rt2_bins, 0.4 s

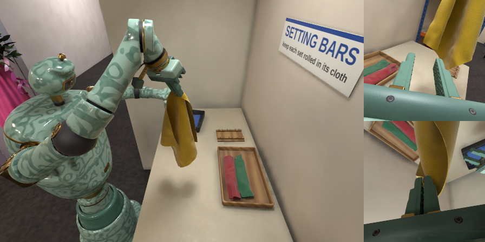R 562 -69 525, 35 33 -88, -82 56 -12, 2. L 546 160 298, 42 -91 -3, -91 -42 5, 31. Base. Camera 616 -607 786, -8 82 -57, 100 5 -5

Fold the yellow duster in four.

0 127 130 128 154 164 107 255 128 128 128 128 128 128 184 128 128 128
